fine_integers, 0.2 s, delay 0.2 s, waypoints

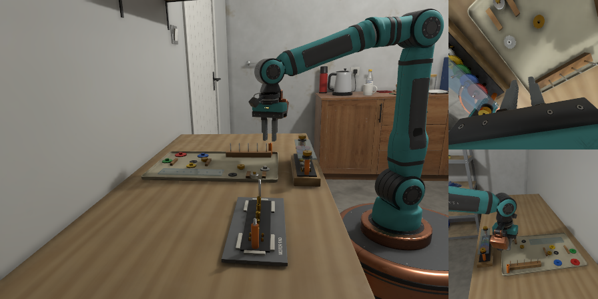R 598 29 896, 0 1 -100, 79 -61 0, 22. Camera 871 1058 1160, -10 -96 -27, -99 12 -5
59782,2894,89562,-28114,-13896,-29,2229

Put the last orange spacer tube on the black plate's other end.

57787,-3446,89557,-28220,-13754,30,2229
